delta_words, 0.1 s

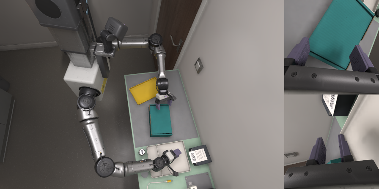R 304 1116 76, 85 33 41, -16 90 -41, 30. L 223 1077 405, 14 76 -64, -89 -18 -41, 90. Base. Camera 1220, 5 91 41, 100 -6 0

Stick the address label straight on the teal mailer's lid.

R right 32 down 14 near 19 tipaway 8 cw 10 tipleft 3 L right 0 B500500500
